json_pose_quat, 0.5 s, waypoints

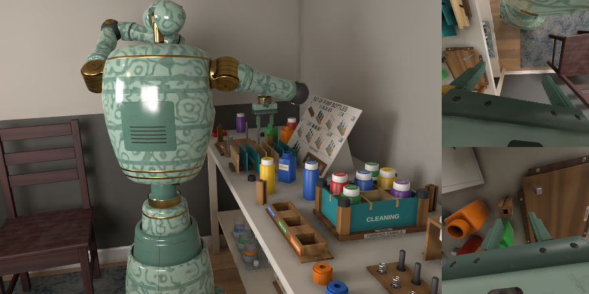R 469 -407 911, 0 0 -100, -29 96 0, 50. L 283 -32 1118, 0 0 -100, 0 100 0, 110. Base. Camera -1332 -373 1325, 96 10 -27, 9 -100 -4
{"right": {"position": [0.469, -0.407, 0.911], "rotation": [0.002, -0.147, 0.989, 0.000], "gripper": 0.050}, "left": {"position": [0.283, -0.032, 1.118], "rotation": [0.001, -0.001, -1.000, -0.001], "gripper": 0.110}, "base": [0.000, 0.000, 0.000]}

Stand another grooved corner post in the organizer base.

{"right": {"position": [0.459, -0.427, 0.906], "rotation": [0.000, -0.219, 0.976, -0.001]}}
